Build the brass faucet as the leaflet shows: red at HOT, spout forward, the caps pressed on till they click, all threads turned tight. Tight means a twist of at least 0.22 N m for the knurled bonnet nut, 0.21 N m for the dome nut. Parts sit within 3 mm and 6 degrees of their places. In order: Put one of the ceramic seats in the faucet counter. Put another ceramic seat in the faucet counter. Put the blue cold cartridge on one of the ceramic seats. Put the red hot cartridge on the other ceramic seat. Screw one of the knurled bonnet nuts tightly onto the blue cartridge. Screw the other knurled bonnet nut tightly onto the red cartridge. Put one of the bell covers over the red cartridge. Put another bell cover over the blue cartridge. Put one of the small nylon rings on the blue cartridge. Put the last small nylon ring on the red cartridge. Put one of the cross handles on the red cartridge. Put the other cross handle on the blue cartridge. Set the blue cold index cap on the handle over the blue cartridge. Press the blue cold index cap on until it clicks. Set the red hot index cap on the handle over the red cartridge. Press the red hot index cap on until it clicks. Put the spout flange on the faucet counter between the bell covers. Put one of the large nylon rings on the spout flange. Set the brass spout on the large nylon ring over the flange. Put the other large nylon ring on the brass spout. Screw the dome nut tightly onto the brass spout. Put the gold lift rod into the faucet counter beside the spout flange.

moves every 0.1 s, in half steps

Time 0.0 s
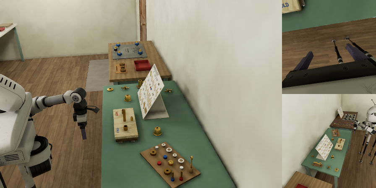C527 R412705536501600500520500402110e327676549

hold
R500496500
R500484500e500484500
R500466500e500466500
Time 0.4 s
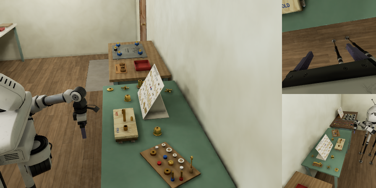C527 R412702536501600500520500402110e327674549

R500452500e500454500
R500446500e502452499
R500454500e502458499
R500466500e500466500
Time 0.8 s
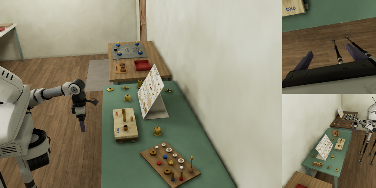C527 R412692536501600500520500402110e328664549

R500468500e498466501
R500462500e500460500
R500460500e500460500
R500462500e500462500
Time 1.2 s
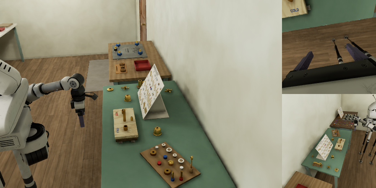C527 R412685536501600500520500402110e328656549

R500472500e498466501
R500486500e498480501
hold
hold
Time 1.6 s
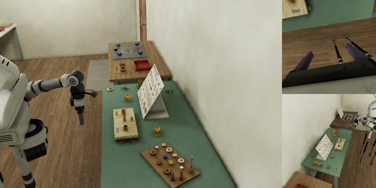C527 R412681536501600500520500402110e327652549

hold
hold
R507478493500496500460
R520462483500488500460
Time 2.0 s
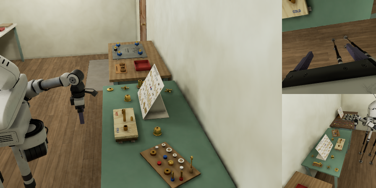C527 R412679536501600500521499402110e328651549

R542482463500480500460
R563514444500474500500e558446506
R574534435500470500460e569452511
R573540434500470500460e586482525
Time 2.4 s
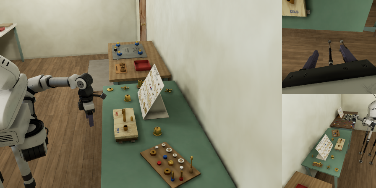C527 R426681524500600500541500409064e340640550

R572542435502470499463e590488524
R573544437500468497500e598494521
R573544437499468498500e605506521
R574544435499470498500e615524522
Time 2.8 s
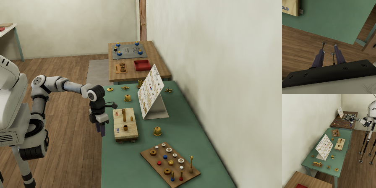C527 R441691510500600500561500421035e361639555

R574542435500470500500e617520510
R572542435502470499500e617524503
R572542435500468497500e610518493
R572542435499468498500e605510482
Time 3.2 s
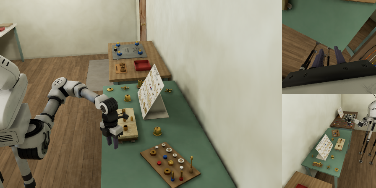C527 R457700496500600500577500437035e387643556

R573542437499470498500e607524479
R573542437500470497500e605528472
R572542435500468497500e598520465
R572542435499468498500e591508456
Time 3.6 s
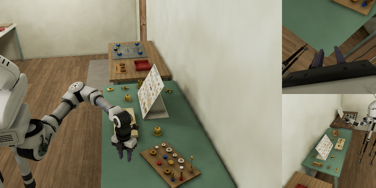C527 R471708484500600500589500454035e409648549

R573542437500470500500e588508451
R573542437500470500500
R571542438499470498500
R571540438500470497500
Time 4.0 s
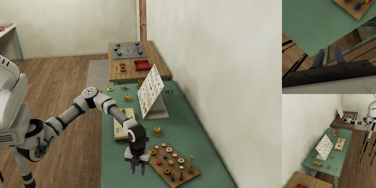C527 R488718468499600500597501477035e428650538

R564536445500472497500
R557532453499476498500
R542524466499484498500
R526514477499490498500
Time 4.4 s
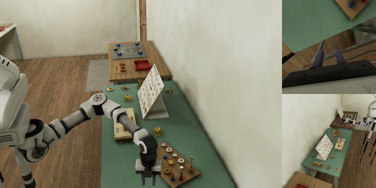C527 R498724459500600500600501492035e440654527

R512506489
hold
R501500502
hold
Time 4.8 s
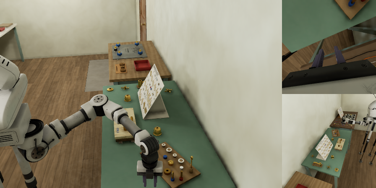C527 R499725458500600500600500494035e441655526

hold
B501502500
B503506499
B505512498
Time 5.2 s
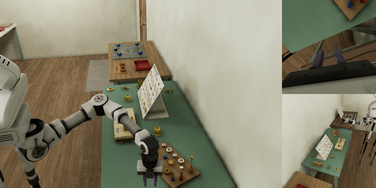C527 R499725459500600500600500493035e441655527

B506517498
B508521497
B510524496
B511528496
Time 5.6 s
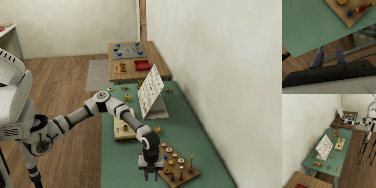C527 R501725467500600500600500492035e443655534

B513532496
B514535495
B515538494
B516540494
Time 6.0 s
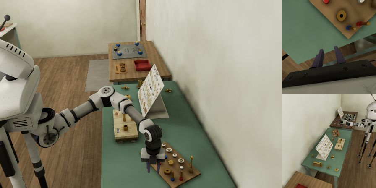C527 R504725479500600500600500491035e447655548

B517541494
B517542494
B518544494
B518544494
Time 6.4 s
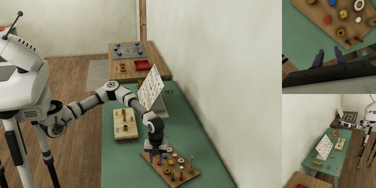C527 R509725497500600500599500489035e453655565

B518544494
B517543494
B516541494
B516539494
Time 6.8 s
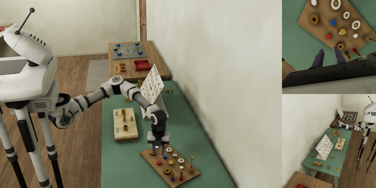C527 R513725513500600500599500487035e458655582

B515537495
B514535495
B513532496
B511528496
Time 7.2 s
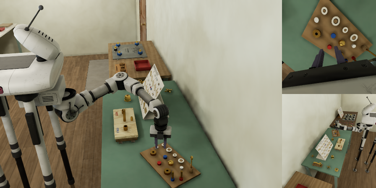C527 R517725525500600500599500486035e463655596

B510524496
B508520497
B506515498
B504510499
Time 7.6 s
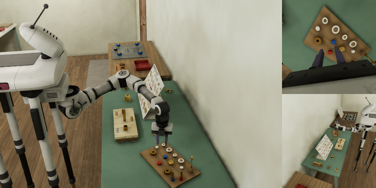C527 R519725532500600500599500485035e466655604

B503506499
hold
hold
hold
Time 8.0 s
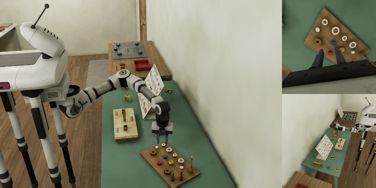C527 R519725533500600500599500485035e467655605

hold
hold
R514486485500490500500
R530474469500480500500
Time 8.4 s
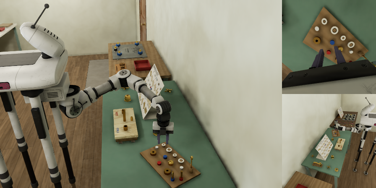C527 R522723531500600500599500490035e468654604

R548492449500472500500
R562522435500464500500
R570538426500462500500
R570540429502462499500
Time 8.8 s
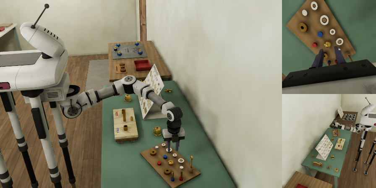C527 R535727517499600500599501515035e476658588

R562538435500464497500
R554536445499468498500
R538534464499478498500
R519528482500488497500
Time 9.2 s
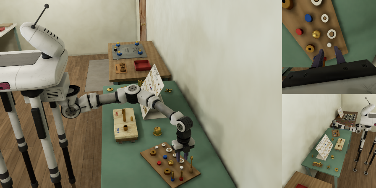C527 R544735507500600500594500535035e481664571

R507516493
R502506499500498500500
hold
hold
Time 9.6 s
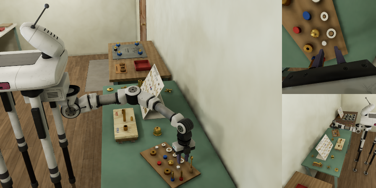C527 R545736507500600500593500536035e481666569

hold
hold
hold
R491516501
R481532504
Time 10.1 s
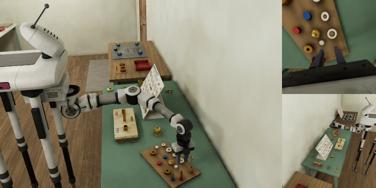C527 R544738507500600500593500536035e481666570

R477542506
R480542507
R488534504
R494524502
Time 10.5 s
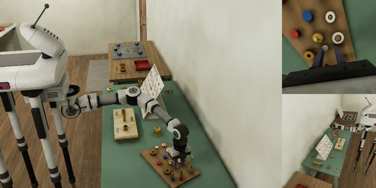C527 R540746508500600500593500536035e481669573

hold
hold
R500508500500500500474
hold
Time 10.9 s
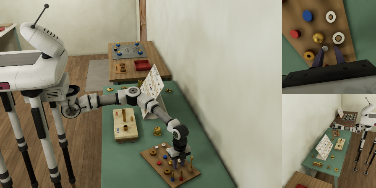C527 R540746508500600500593500536035e481669574

hold
hold
hold
hold
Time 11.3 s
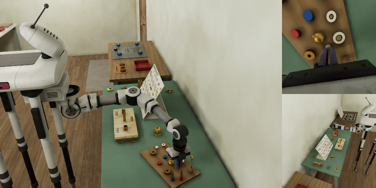C527 R540746507500600500593500536007e481670574

hold
hold
hold
hold
R502508503500500500528
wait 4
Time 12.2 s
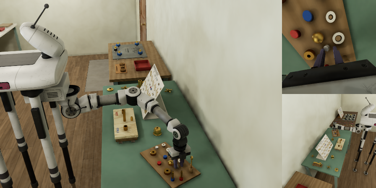C527 R540746508500600500593500536034e481670574

hold
R500500500
hold
hold
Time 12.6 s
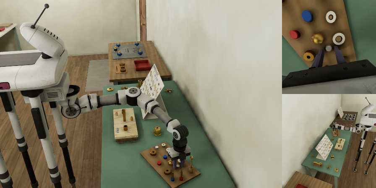C527 R540747508500600500593500536035e481670574

R500482500
R500464500
R501454502
R501456502
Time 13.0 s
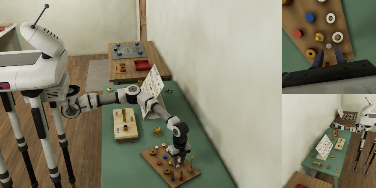C527 R540741508500600500593500536035e481667574

R503466500
R500478500
hold
R500496500
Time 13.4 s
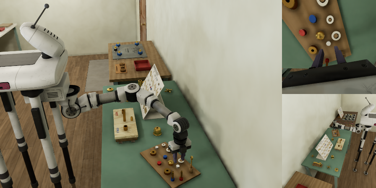C527 R540736508500600500593500536035e480664575

hold
hold
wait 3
R498512501500508500500
R498522504500518500500
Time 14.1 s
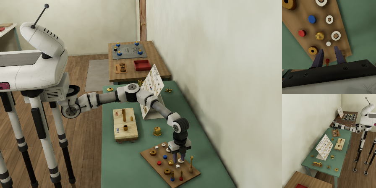C527 R540737508500600500595500532035e481664575

R497532507500526500500
R497534507500528500500
R496532505500526500500
R500526503500520500500
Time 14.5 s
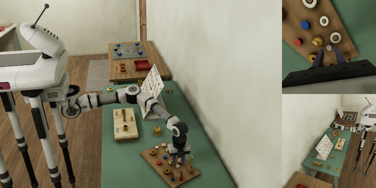C527 R539744509500600500599500514035e481668576

R500524500
R500520500
R500512500
hold
